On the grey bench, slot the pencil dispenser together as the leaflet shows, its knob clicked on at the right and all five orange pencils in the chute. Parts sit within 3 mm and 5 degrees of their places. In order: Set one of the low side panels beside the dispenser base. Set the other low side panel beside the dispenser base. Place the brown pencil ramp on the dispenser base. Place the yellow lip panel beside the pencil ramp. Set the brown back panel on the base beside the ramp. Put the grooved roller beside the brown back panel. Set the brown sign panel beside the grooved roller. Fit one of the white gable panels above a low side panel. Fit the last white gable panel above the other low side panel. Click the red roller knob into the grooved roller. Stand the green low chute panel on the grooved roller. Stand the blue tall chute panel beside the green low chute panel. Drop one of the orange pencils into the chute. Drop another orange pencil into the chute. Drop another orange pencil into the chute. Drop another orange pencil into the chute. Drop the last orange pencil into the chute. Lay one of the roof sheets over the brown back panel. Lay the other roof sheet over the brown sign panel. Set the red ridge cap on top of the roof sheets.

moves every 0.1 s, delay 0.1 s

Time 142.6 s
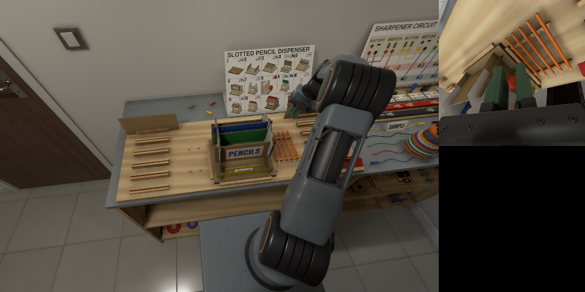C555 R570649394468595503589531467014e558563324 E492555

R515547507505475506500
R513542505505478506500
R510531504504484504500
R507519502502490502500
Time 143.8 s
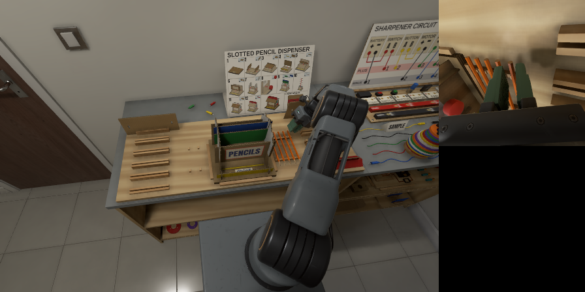C555 R578675398458591494590542514014e567588335 E492555

R495510499
R494512499
R495510499
R497507500
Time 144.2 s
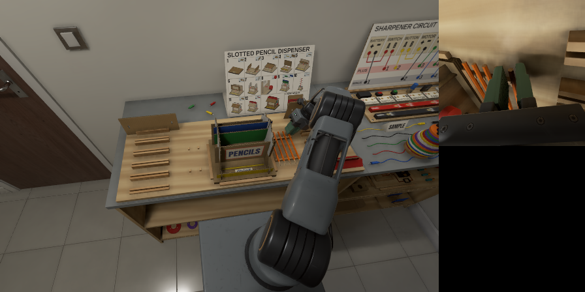C555 R576679398458591494590542514014e567589336 E492555

hold
R499501500
R500500499500500500486
hold
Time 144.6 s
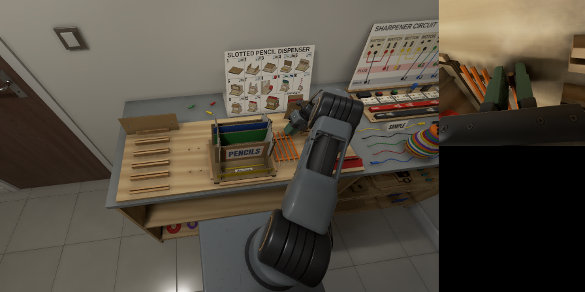C555 R575680398458591494590542514014e567590336 E492555

R500500500
hold
hold
hold
R499495500500499500500
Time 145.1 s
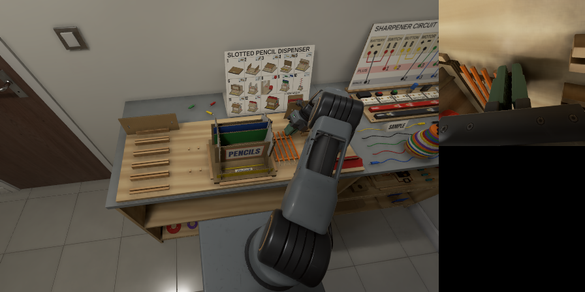C555 R575680398458591494590542514006e567590336 E492555

R498488499500498500500
R494475497502495500500
R490463496504490499500
R484453494505485499500
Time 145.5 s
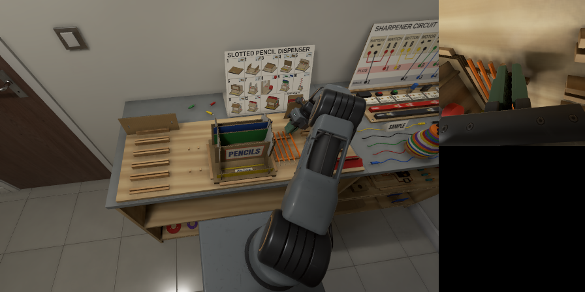C555 R574675397458591494589542517006e565585335 E492555

R480448492506482499500
R479443491507480499500
R478442490507479500500
R477442491507479500500
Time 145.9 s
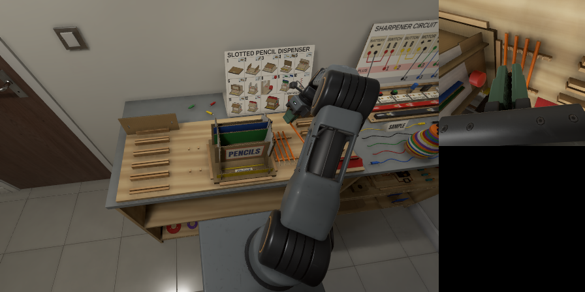C555 R566653394462592493582537543006e558568328 E492555

R477443491507479499500
R475446490508479499500
R472452488508479500500
R465465486507479500500
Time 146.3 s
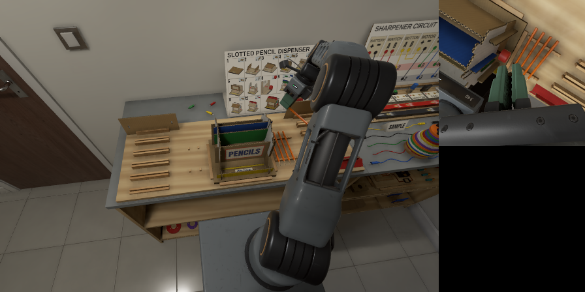C555 R556628389466594492564529571006e550554318 E492555

R457478483507479499500
R449489480507479499500
R444496478507479499500
R444500478507480500500
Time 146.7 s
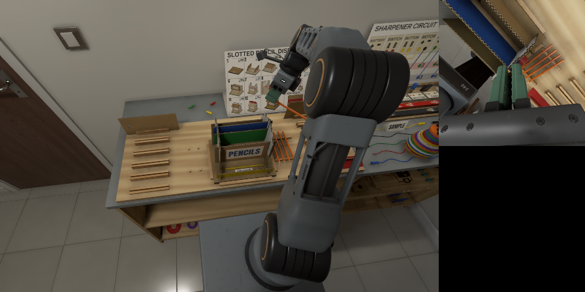C555 R538618381470595492538520590006e541545306 E492555

R443500478508480500500
R444502478508480499500
R447504479508480499500
R458510484506482500500
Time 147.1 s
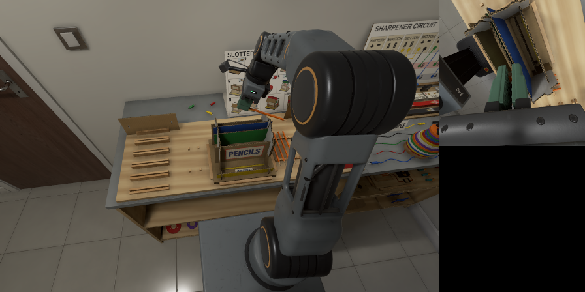C555 R513618372473596495509508599006e533540296 E492555

R470514489505485500500
R484514495503491500500
R494511498502495500500
R499506499
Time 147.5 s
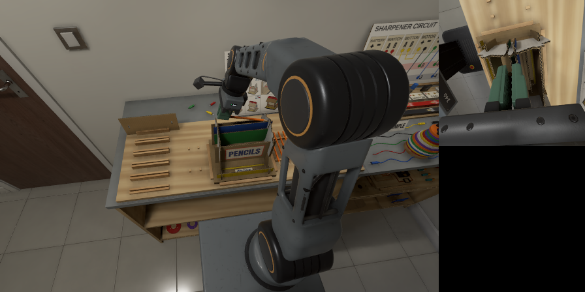C555 R500623366475597496487500599006e529540294 E492555

R500502500
hold
hold
R501501500500500502500
R501501500500500503500
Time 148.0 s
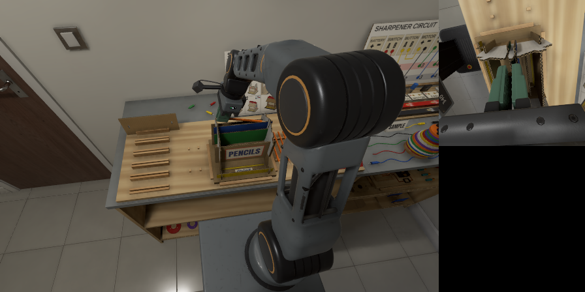C555 R499625366475597497485499599006e529540294 E492555

R503503501499500506500
R504504501499500509500
R506506501499500511500
R508506501498500513500
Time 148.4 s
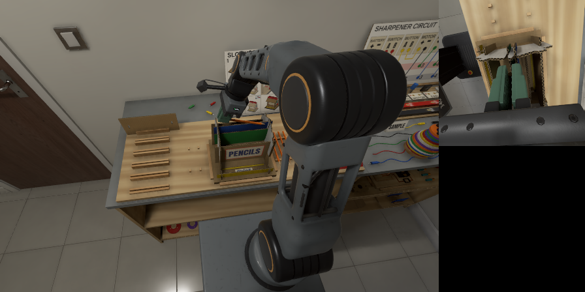C555 R500626366466594496485499599006e530540295 E492555

R510508501497500515500
R511509501498500516500
R511508501498500515500
R510507502498500513500
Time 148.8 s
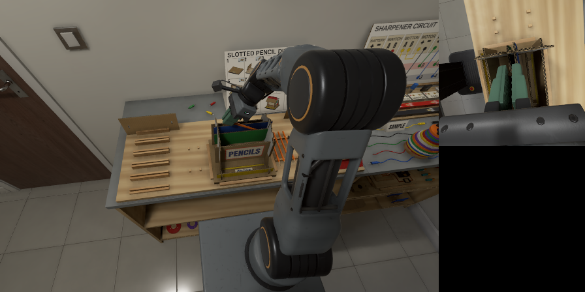C555 R504629367447584492485499599006e534542300 E492555

R508506502499500509500
R505504501499500506510
R502501500500500503507
hold
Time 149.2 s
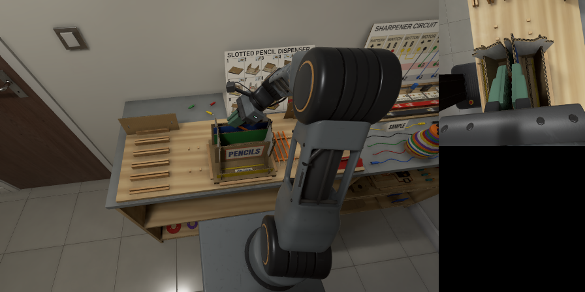C555 R507632367435575491485499599006e537544305 E492555

R500500500
hold
hold
hold
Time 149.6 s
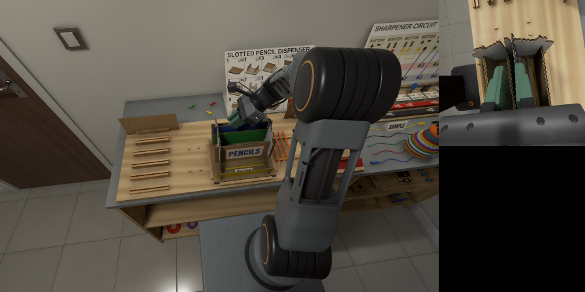C555 R508632367434575491485499599013e537544305 E492555

hold
R503496501499501500500
R508492503497504499500
R518488508495508498500
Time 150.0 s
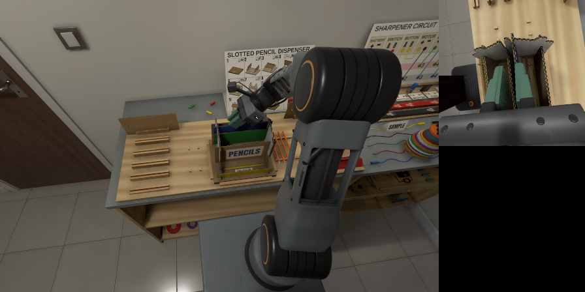C555 R508631367434575491485499599013e537544305 E492555

R529486513492512497500
R541489520489517496500
R549494523487520495500
R554498525486521494500
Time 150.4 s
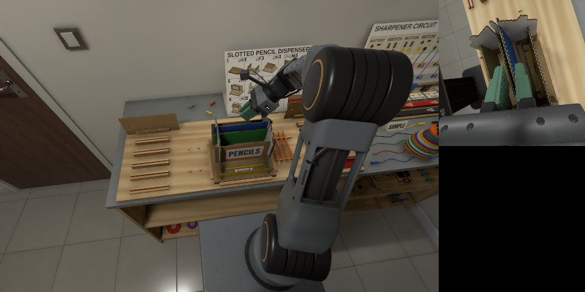C555 R520626373436577494504511599013e541544305 E492555

R555501525486522494500
R552506524486522494500
R548513522486522494500
R541525519486522494500
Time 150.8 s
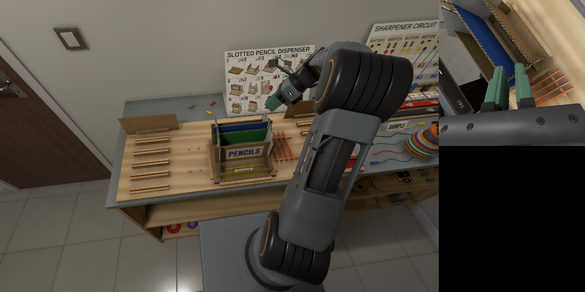C555 R543626384442581497537529588013e549550313 E492555

R533537515487522494500
R527548513487522494500
R524555511486522494500
R522557510486522494500
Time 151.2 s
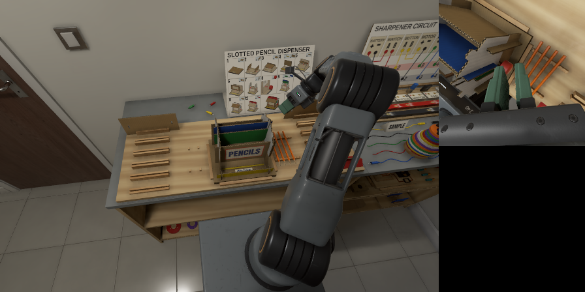C555 R559641391448586498566541563013e557561323 E492555

R521556509487522494500
R520553508488521494500
R517546508489518495500
R512534506492513496500
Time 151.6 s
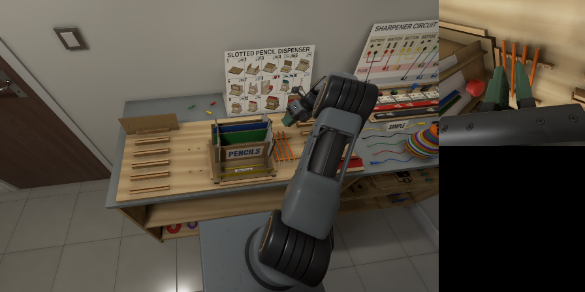C555 R569664395455589496585544529013e563576332 E492555

R508522504495508497500
R503510501498504498500
R500503500
hold
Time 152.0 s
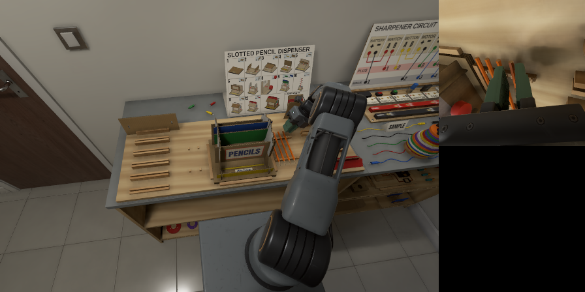C555 R573675397458591494590542513013e565585335 E492555

hold
R499503500
R497506500
R495509500
